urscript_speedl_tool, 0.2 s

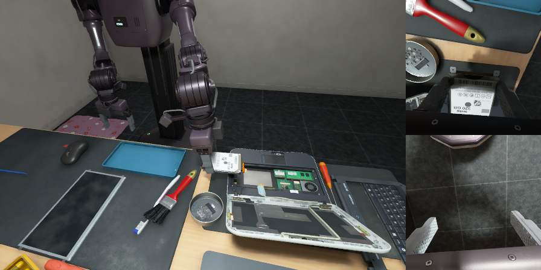R -371 486 683, 0 100 0, 97 0 -23, 110. L 8 398 393, 16 99 -2, 15 0 99, 69. Camera 1227, -2 63 78, 100 4 0

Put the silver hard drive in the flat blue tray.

speedl(in_tool([0.000, 0.000, 0.000, 0.00, 0.00, 0.00]), a=5) # right
rq_move(0) # right
speedl(in_tool([0.018, 0.003, -0.003, 0.00, 0.00, 0.00]), a=5) # left
rq_move(128) # left
